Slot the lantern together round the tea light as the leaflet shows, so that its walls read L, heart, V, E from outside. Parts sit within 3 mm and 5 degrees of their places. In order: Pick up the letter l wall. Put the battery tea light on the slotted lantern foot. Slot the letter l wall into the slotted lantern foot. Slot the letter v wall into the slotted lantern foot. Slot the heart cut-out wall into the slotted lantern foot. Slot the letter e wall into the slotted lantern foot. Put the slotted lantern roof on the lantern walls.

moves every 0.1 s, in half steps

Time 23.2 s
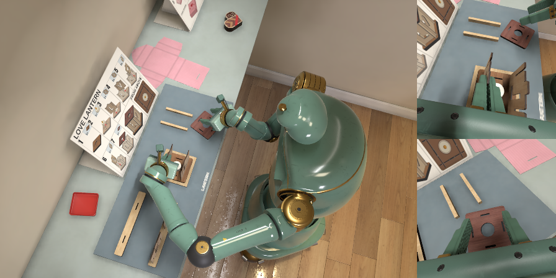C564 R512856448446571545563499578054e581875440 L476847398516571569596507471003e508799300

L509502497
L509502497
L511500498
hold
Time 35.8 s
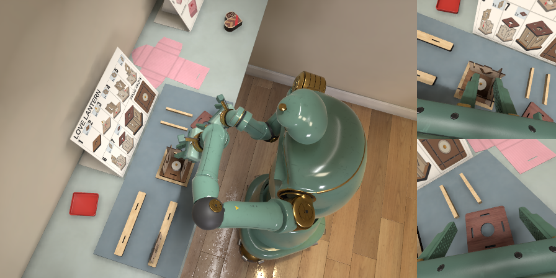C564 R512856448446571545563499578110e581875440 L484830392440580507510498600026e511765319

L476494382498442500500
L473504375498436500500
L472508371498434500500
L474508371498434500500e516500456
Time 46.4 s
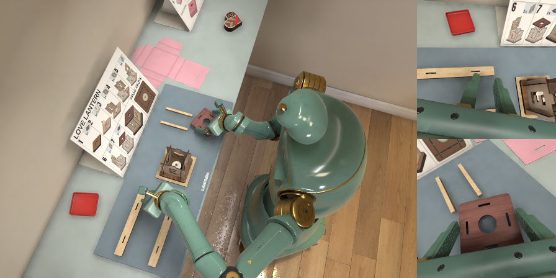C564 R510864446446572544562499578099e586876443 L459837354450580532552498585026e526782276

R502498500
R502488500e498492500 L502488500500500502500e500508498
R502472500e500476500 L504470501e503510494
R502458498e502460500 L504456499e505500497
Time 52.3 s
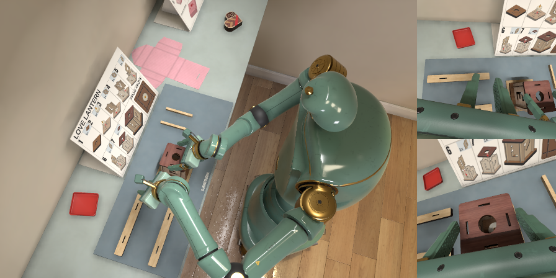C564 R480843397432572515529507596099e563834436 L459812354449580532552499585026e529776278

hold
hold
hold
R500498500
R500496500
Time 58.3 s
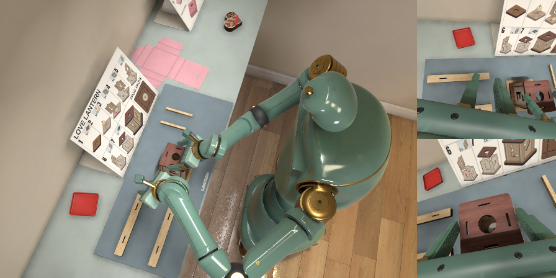C564 R480843397432572515529507596099e562834436 L459812354449580532552499585026e529776278

R502504500
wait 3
R500500500
R500498500
R502496498500500498500
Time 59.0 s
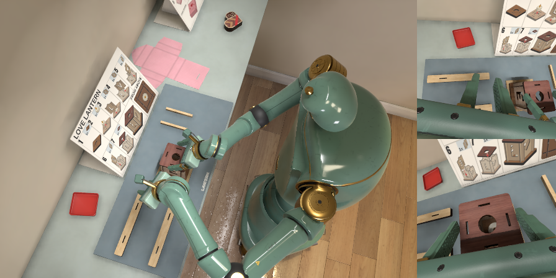C564 R480843397432572515529507596099e563834436 L459812354449580532552499585026e529776278

R502496498502500498500
R500498500
hold
hold
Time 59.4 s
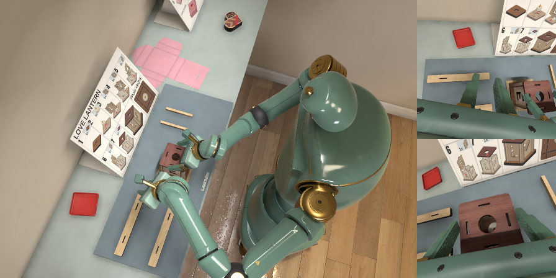C564 R480843397433573516529506596099e562833435 L459812354449580532552499585026e529776278

hold
R500500502
hold
hold
R500502500
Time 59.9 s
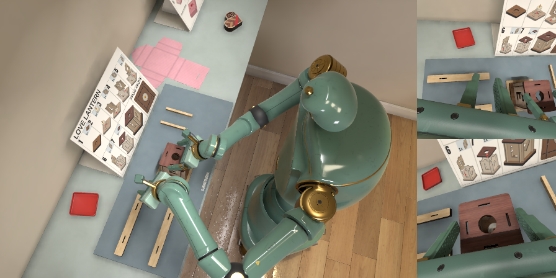C564 R480843397433573516529506596099e562833436 L459812354449580532552499585026e529776278

hold
R502504500
hold
hold
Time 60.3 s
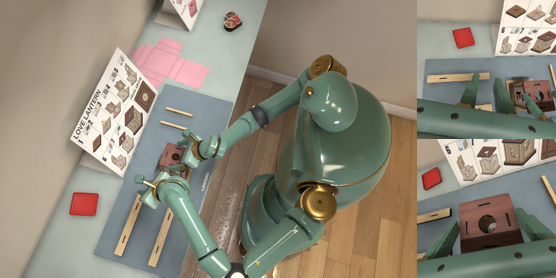C564 R480843397433572516529506596099e562833436 L459812354449580532552499585026e529776278

hold
R500500502
R500498500
R500496500
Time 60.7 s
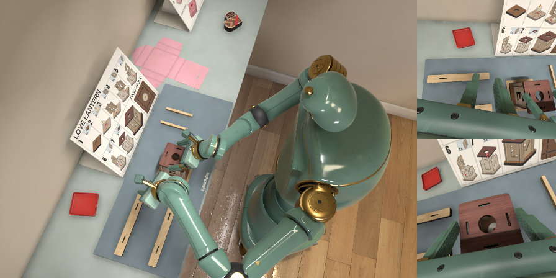C564 R480843397433573516529506596099e562833436 L459812354449580532552499585026e529776278

hold
R502498500
R502502500
hold
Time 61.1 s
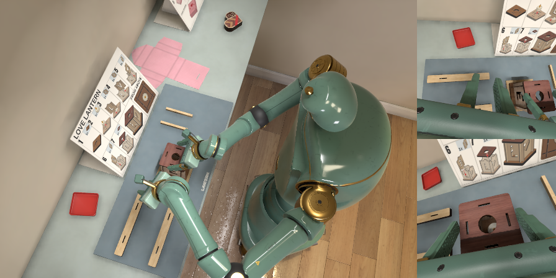C564 R480843397433573516529506596099e562833436 L459812354449580532552499585026e529776278

R502504500
hold
hold
R500498500
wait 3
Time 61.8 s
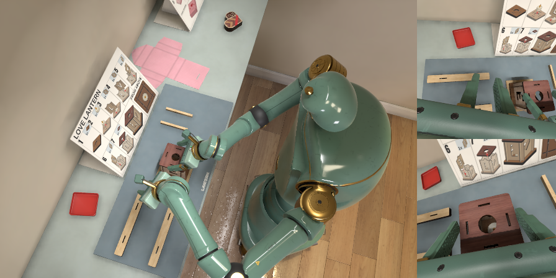C564 R480844397433573516529506596099e562833436 L459812354449580532552499585026e529776278

R500500498502500498500
R500500498506500499500
R500500498508500499500
R502500500
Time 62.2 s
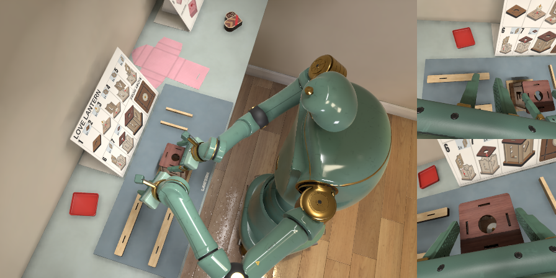C564 R480844397434572519529501596099e562833435 L459812354449580532552499585026e529776278

R502500500502500498500
hold
hold
R502504500502500500500
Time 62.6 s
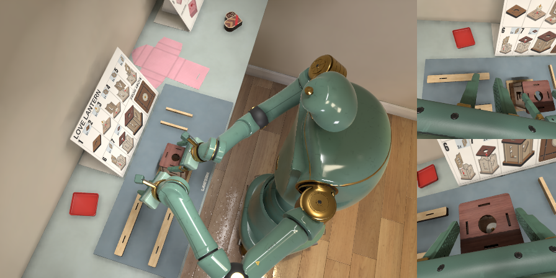C564 R480844397434573520529500596099e562833434 L459812354449580532552499585026e529776278

R502508500
R500508500502500498500
R500504498
R502502498
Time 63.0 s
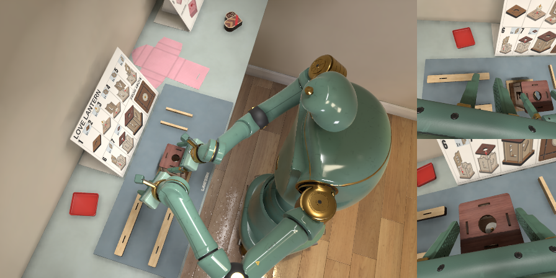C564 R480845397435573521529499596099e562832434 L459812354449580532552499585026e529776278

R502502500
R502502500500500500500
hold
hold
R500502500500500500511
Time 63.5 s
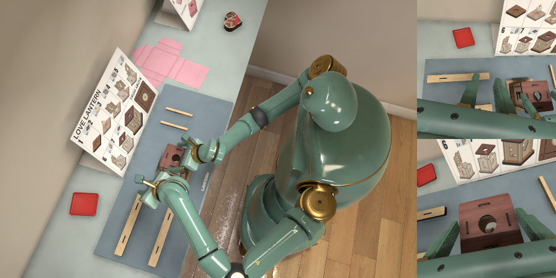C564 R480846397434572521529499596099e562833434 L459812354449580532552499585026e529776278

hold
hold
hold
R502494500
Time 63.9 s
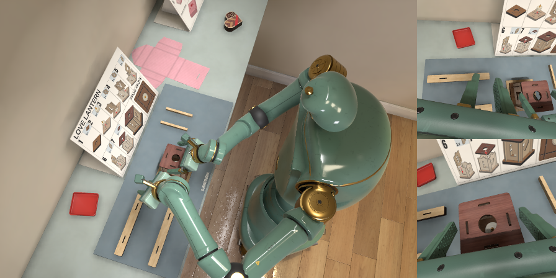C564 R480846397434573521529499596110e562833434 L459812354449580532552499585026e529776278

R506480501
R510466502
R519454507
R529446519
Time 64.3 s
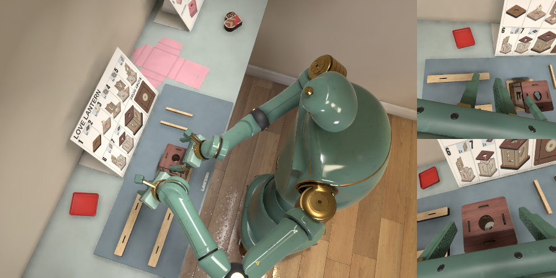C564 R483838398434573520529499596110e563833432 L459812354449580532552499585026e529776278

R538446527
R539452531502502500500e515512495
R530464526e506506503
R521478518502500500500e504504503
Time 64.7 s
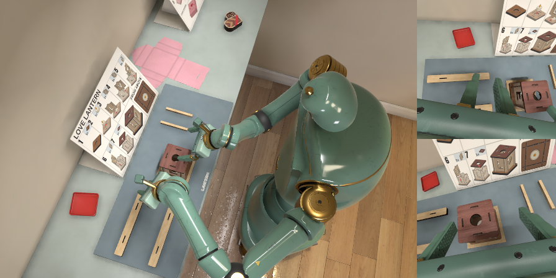C564 R491828403434572521529499596110e566835431 L459812354449580532552499585026e529776278

R510488510
hold
hold
hold
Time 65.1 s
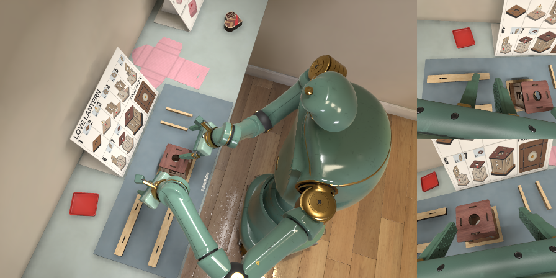C564 R491828404434572521529499596110e566835431 L459812354449580532552499585026e529776278

hold
hold
hold
hold
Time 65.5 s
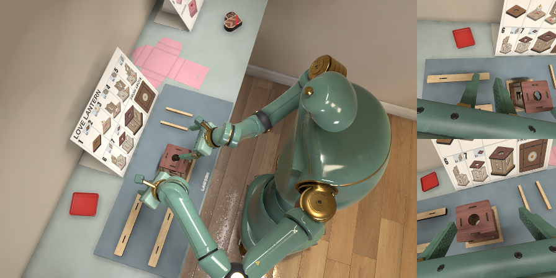C564 R491828404434572521529498596110e566835431 L459812354449580532552499585026e529776278

hold
hold
